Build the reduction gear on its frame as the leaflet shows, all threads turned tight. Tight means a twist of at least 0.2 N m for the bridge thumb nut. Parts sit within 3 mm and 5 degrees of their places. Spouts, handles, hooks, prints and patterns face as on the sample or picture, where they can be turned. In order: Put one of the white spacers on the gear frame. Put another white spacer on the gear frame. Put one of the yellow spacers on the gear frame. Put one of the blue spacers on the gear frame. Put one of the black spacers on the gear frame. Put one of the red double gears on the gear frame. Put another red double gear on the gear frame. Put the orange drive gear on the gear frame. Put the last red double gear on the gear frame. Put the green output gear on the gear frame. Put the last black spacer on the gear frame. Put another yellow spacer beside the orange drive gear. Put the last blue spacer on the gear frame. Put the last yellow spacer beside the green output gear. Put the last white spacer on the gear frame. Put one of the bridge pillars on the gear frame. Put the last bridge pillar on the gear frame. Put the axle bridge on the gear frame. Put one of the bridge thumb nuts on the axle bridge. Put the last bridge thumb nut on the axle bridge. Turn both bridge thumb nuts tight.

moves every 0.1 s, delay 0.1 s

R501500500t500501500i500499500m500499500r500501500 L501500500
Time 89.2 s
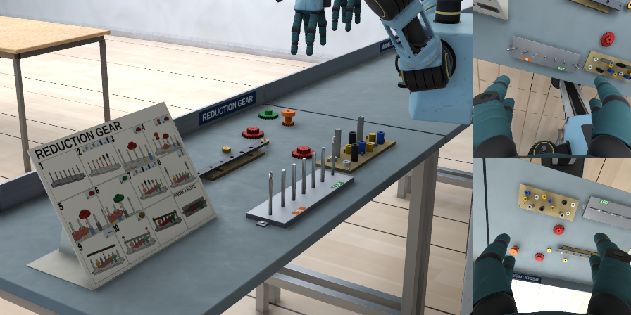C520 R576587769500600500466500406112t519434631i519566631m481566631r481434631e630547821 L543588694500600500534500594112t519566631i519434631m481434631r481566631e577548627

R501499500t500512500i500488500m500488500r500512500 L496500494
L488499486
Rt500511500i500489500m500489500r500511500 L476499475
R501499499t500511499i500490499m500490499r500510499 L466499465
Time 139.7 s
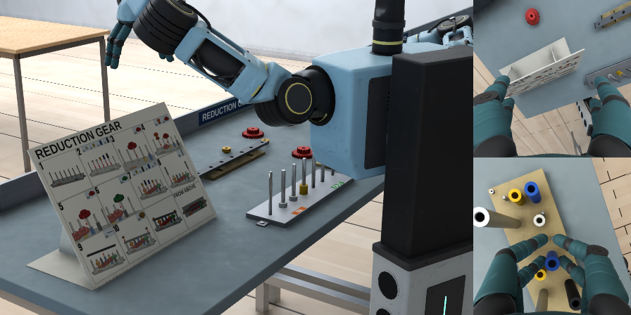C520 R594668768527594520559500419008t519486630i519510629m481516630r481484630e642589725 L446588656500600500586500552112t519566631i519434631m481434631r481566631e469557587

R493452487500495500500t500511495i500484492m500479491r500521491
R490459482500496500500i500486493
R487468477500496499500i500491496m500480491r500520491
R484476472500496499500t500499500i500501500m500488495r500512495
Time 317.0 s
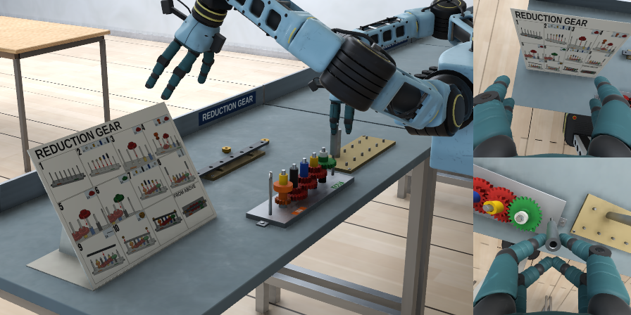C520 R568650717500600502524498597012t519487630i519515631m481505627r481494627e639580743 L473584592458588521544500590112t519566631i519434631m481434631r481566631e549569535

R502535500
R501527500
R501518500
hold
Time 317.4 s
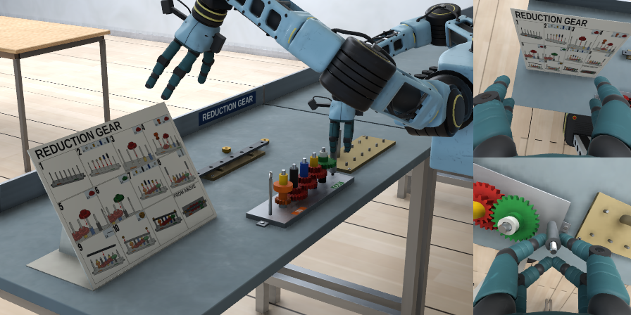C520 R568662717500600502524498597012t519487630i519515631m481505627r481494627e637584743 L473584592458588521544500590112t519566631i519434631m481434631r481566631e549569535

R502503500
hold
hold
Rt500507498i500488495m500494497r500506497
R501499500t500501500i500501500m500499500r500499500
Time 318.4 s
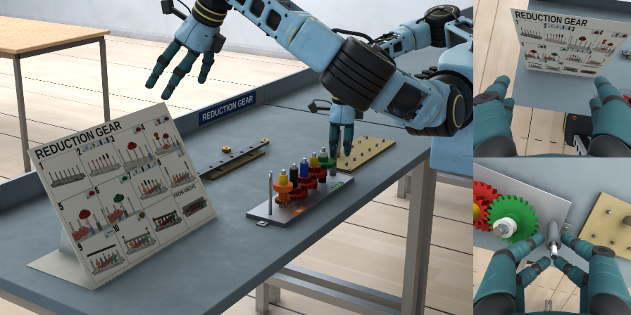C520 R569663717500600502524498597023t519481631i519521631m481511628r481488628e637585743 L473584592458588521544500590112t519566631i519434631m481434631r481566631e549569535

R501476500m500507502r500493502
R502465500m500505501r500495501
R502459501m500503501r500497501e506483498
R503463507500496500500
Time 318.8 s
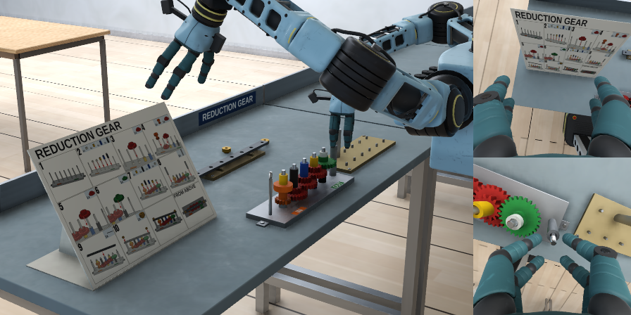C520 R569655717499600502524498597027t519479631i519522631m481520630r481480631e638583743 L473584592458588521544500590112t519566631i519434631m481434631r481566631e549569535

R504470516500491499500
R507480530500485499500
R509488542499481499500
R511494550499479500500
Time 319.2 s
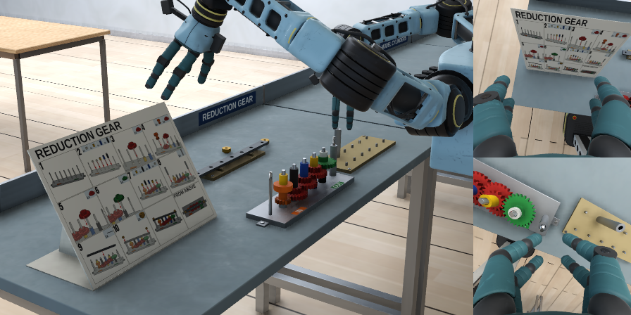C520 R570644724500600502512498599027t519479631i519522631m481521631r481478631e642579743 L473585592458588521544500590112t519566631i519434631m481434631r481566631e549569535

R512498553500479500500
R511501552500479500500
R510502548500480500500e510504502
R509504542500483500500
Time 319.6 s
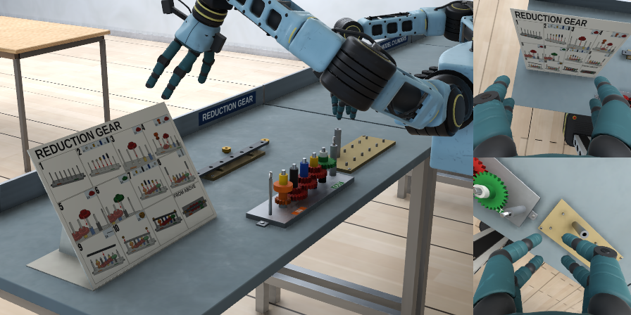C520 R573644742499600500486500599027t519479631i519522631m481521631r481478631e650583745 L473584592458588521544500590112t519566631i519434631m481434631r481566631e549569535

R507505536501485500500
R507510531501486499500
R506514526501487499500
R504519519500488500500
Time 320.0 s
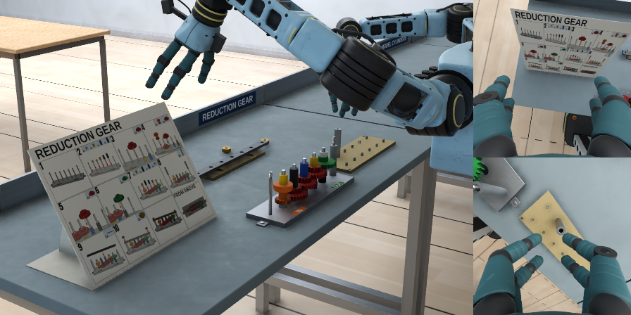C520 R575646755500600500468500595027t519479631i519522631m481521631r481478631e652584746 L473584592458588521544500590112t519566631i519434631m481434631r481566631e549569535

R502519513500490500500
R502514506500493500500
R501507502
hold
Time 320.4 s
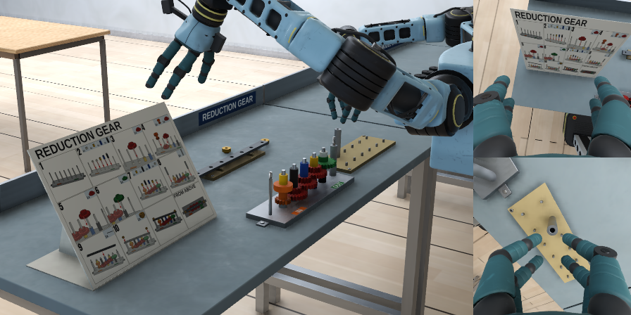C520 R576652760500600500457500590027t519479631i519522631m481521631r481478631e651587746 L473584592458588521544500590112t519566631i519434631m481434631r481566631e549569535

hold
R501499500
R501500500
R501508500
R501516500500500501500
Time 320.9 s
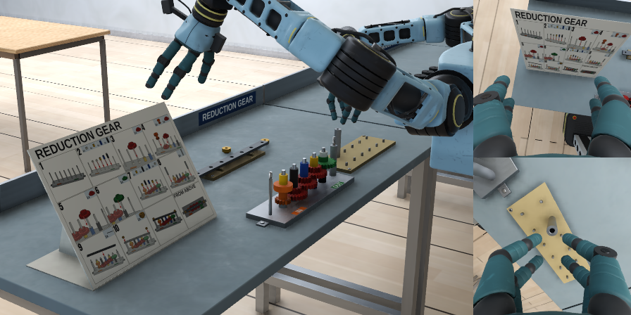C520 R576653760500600500457500590027t519479631i519522631m481521631r481478631e651587746 L473584592458588521544500590112t519566631i519434631m481434631r481566631e549569535

R501522500
R501523500
R501519500
R501515499
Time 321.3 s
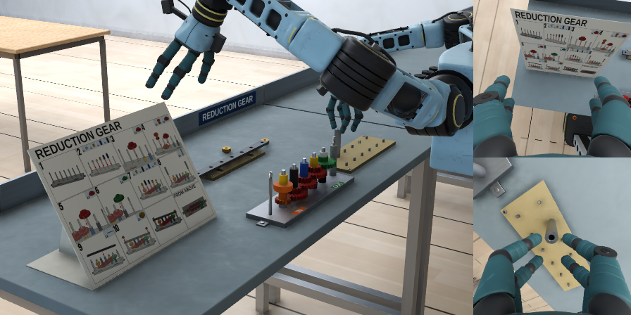C520 R576661760500600500457500590027t519479631i519522631m481521631r481478631e650590747 L473584592458588521544500590112t519566631i519434631m481434631r481566631e549569535

Re496500500
R501503499
hold
hold
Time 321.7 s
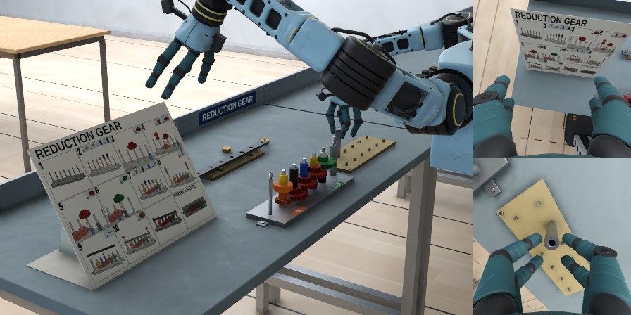C520 R576663760500600500457500590027t519479631i519522631m481521631r481478631e650590747 L473584592458588521544500590112t519566631i519434631m481434631r481566631e549568535

hold
R501501500t500510500i500490500m500495500r500505500
R501503500
Rt500505500i500495500m500495500r500505500
Rt500499500m500495500r500505500
Ri500500499m500495500r500505500
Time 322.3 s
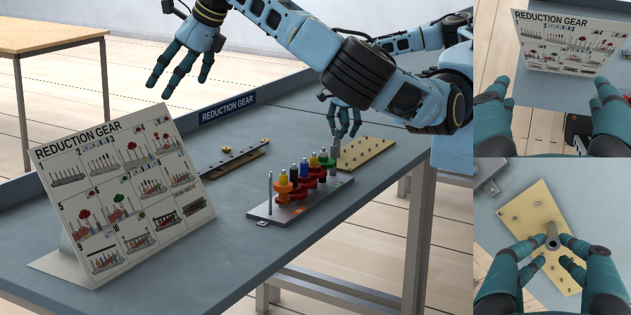C520 R576664760499600500457500590015t519485631i519516632m481517631r481483631e650590747 L473584592458588521544500590112t519566631i519434631m481434631r481566631e549568535

Rt500504499i500494498m500496499r500504499
Rt500511496i500486495m500489495r500511495
Rt500516494i500478491m500482491r500518491
Rt500516493i500477489m500483491r500518491
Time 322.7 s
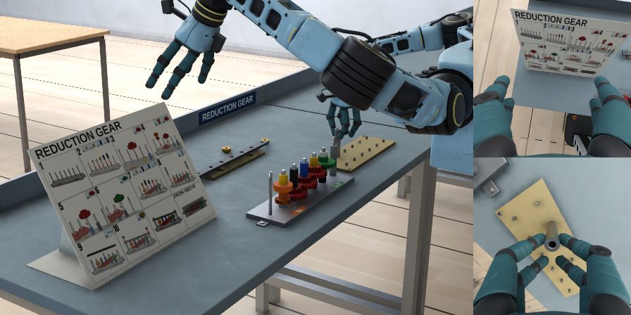C520 R576664760500600500457500590013t519486631i519515631m481511630r481489630e649590747 L473584592458588521544500590112t519566631i519434631m481434631r481566631e549568535

R501498499i500476489
R501490499
R501481500r500512494
R501477500
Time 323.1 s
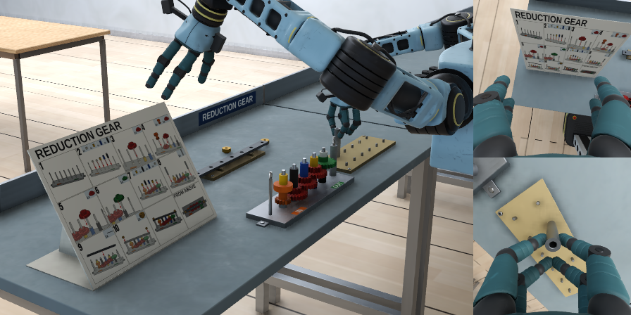C520 R576664760500600500457500590012t519487631i519515631m481506627r481494627e650590747 L473584592458588521544500590112t519566631i519434631m481434631r481566631e549568535

R501478500
R501486499
hold
R501498500
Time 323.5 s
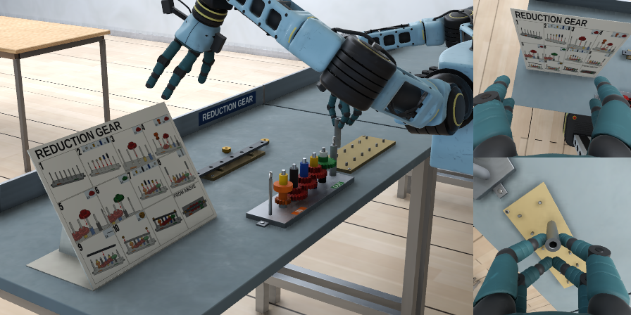C520 R576656760499600500457500590012t519487631i519515631m481506627r481494628e651588747 L473584592458588521544500590112t519566631i519434631m481434631r481566631e549568535

hold
R501499500
B500499501
B503497509
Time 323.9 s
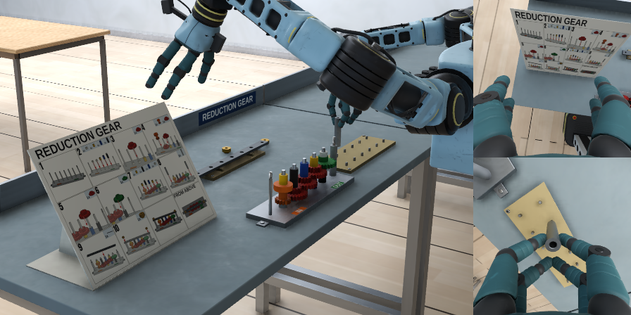C520 R576656760500600500457500590012t519487631i519515631m481506627r481494628e651588747 L473584592458588521544500590112t519566631i519434631m481434631r481566631e549568535

B509492523
B516486539
B521481552
R500501502500500500500 B525478562
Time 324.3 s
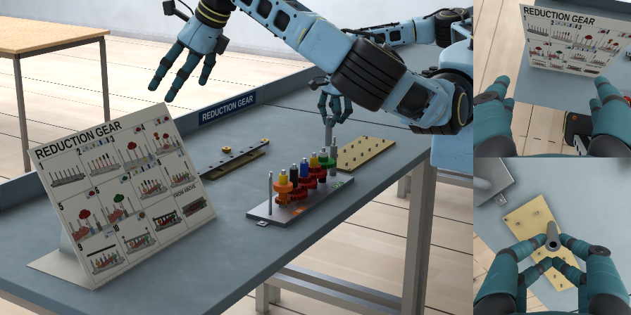C520 R566656760499600500451499587012t519487631i519515631m481506627r481494628e641588752 L474584585456588519539500592112t519566631i519434631m481434631r481566631e553568534

B528476569
R502499499 B530475572
B529476569
B526478563
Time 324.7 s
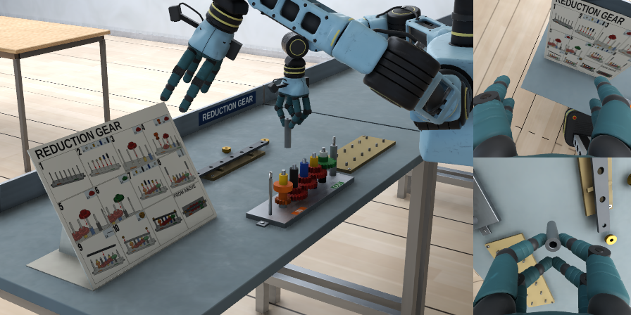C520 R535656758499600500435500576012t519487631i519515631m481506627r481494628e611588764 L479584569454588509520500598112t519566631i519434631m481434631r481566631e567568533

B521481553
B516486540
B509492524
B503497509
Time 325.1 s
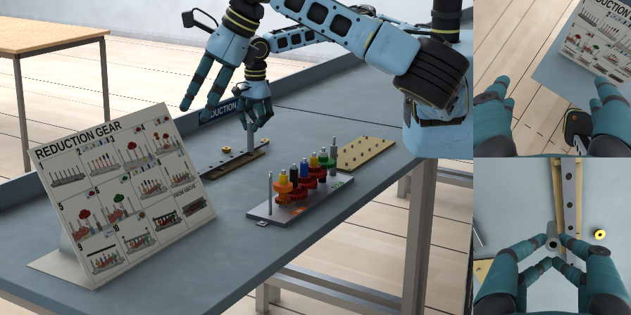C520 R510656751500600500423500564012t519487630i519515631m481506627r481494628e585588770 L485584556453588502504500600112t519566631i519434631m481434631r481566631e579569534

hold
hold
hold
hold
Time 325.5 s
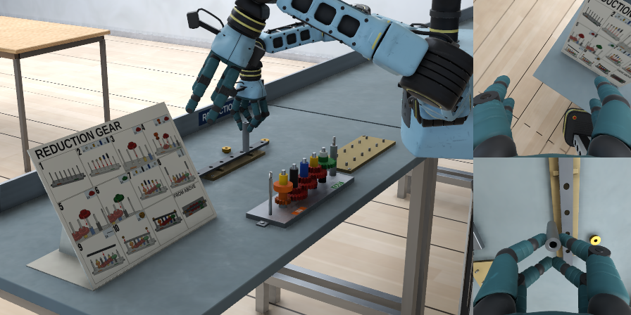C520 R509656750499600500422499563012t519487631i519515631m481506627r481494628e582588770 L487584554453588501502500600112t519566631i519434631m481434631r481566631e580569535

hold
hold
hold
R503497491500496500500
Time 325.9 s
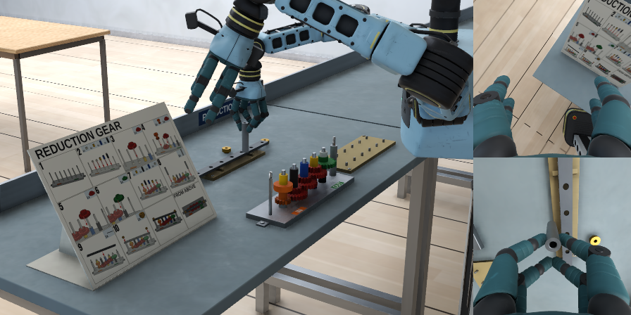C520 R508656750500600500422500563012t519487631i519515631m481506627r481494628e582588770 L487584555453588501502500600112t519566631i519434631m481434631r481566631e580568535

R503494480500492500500
R504491467500486500500
R505488458500483500500
R506487452500480500500
